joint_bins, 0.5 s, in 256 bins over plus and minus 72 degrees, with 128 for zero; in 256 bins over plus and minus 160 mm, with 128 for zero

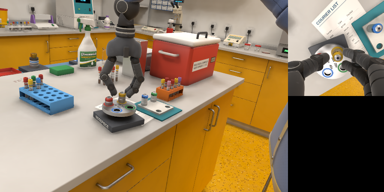R joints 129 19 -123 117 -57 25 -33, 651 -22 99, -1 -1 -100, -80 -60 1, 27, tips 0 -26 177, 15 24 178, -15 24 178. Torso joints 617. Base. Camera 298 658 380, 34 -87 -36, -91 -40 10

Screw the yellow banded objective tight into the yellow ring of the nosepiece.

134 124 119 129 139 130 38 47 128 128 128 128 128 128 128 128 128 128 128 128 128
